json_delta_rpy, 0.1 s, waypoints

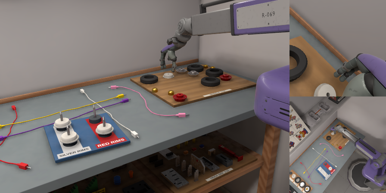R 847 -151 56, 0 0 -100, 100 1 0, 56, tips 15 12 122, 24 83 123, 6 83 124, -9 31 78, -18 32 70. Base. Camera -196 693 447, 77 -52 -37, -57 -82 -3

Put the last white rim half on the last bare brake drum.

{"arm": {"position": {"x": -1.5, "y": -0.8, "z": -12.3}, "thumb": {"thumb_x": 0.0, "thumb_y": -0.9, "thumb_z": 0.0}, "index": {"index_x": 0.0, "index_y": 0.7, "index_z": -0.1}, "middle": {"middle_x": -0.1, "middle_y": 0.3, "middle_z": -0.1}, "ring": {"ring_x": 0.1, "ring_y": 0.1, "ring_z": -1.1}, "little": {"little_x": 0.3, "little_y": 0.2, "little_z": 0.6}}, "base": {"forward": 0.1, "left": 0.2, "turn_left": 0.0}}
